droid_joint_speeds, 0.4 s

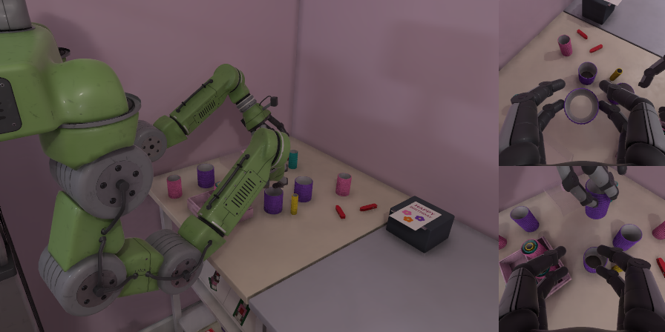R joints -9 -21 73 74 66 -111 91, 544 4 118, 41 57 -71, 81 -58 0, 46, tips 18 -31 147, 18 31 147, -18 31 147, -18 -31 146. L joints 3 13 66 40 74 -118 79, 662 88 150, 35 -54 -76, -85 -53 -2, 50, tips 18 33 146, 18 -33 146, -18 -35 147, -18 34 147. Torso joints 576. Base. Camera -31 -724 654, 51 72 -47, 81 -58 1

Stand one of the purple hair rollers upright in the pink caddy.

[0.35, 0.85, -0.30, -0.84, 0.68, -0.28, -0.67, 0.64, 0.000, 0.000, 0.000, 0.000, 0.000, 0.000, 0.000, 0.000, 0.000, 0.000, 0.000, 0.000, 0.16, -0.96, 0.76, 0.32, 0.59, -0.59, 0.09, 0.60, 0.000, 0.000, 0.000, 0.000, 0.000, 0.000, 0.000, 0.005, 0.000, 0.000, 0.000, 0.000, 0.000, 0.000, 0.000, 0.000]
